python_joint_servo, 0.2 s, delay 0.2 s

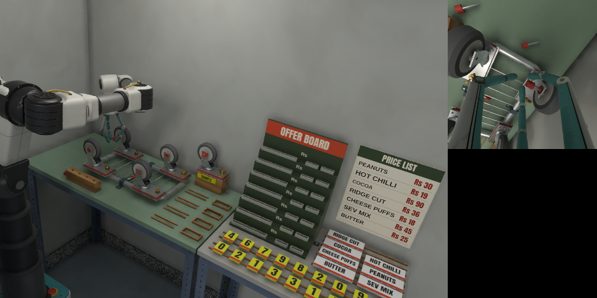R joints 86 9 -97 67 -94 79 -122, 587 81 127, 7 0 -100, 100 1 7, 27, tips 0 -20 200, 17 10 199, -17 10 199. Torso joints 422. Base. Camera -636 -1120 981, 81 39 -45, 49 -86 13
arm.servo_j([1.506, 0.163, -1.697, 1.170, -1.648, 1.376, -2.124])
arm.gripper.move(0.027)
arm.move_thumb(0.000, -0.020, 0.200)
arm.move_index(0.017, 0.010, 0.199)
arm.move_middle(-0.017, 0.010, 0.199)
torso.move(0.422)
base.move(0.000, 0.000, 0.000)

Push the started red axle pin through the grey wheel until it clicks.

arm.servo_j([1.513, 0.173, -1.709, 1.200, -1.647, 1.362, -2.102])
arm.gripper.move(0.024)
arm.move_thumb(0.000, -0.017, 0.200)
arm.move_index(0.015, 0.009, 0.199)
arm.move_middle(-0.015, 0.009, 0.199)
torso.move(0.421)
